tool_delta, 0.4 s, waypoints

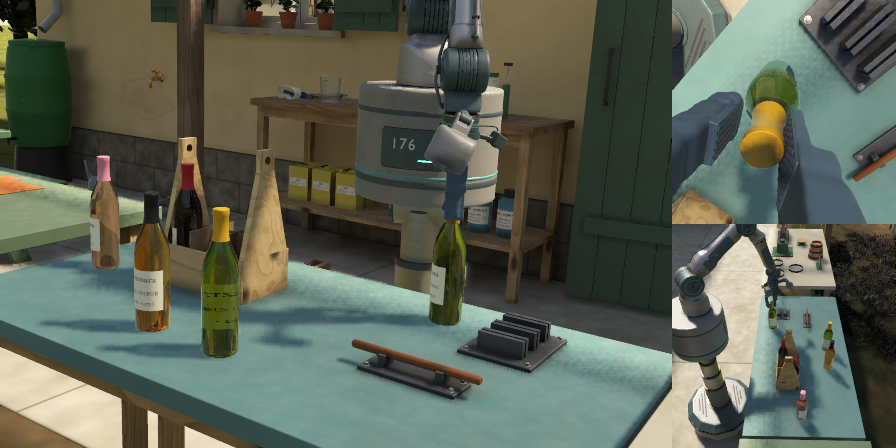R 221 306 1398, 0 100 0, -10 0 -100, 33. Base. Camera 514, 1 23 97, 100 -4 0

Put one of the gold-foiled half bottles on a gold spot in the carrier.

R500500499500499500467 B500500500
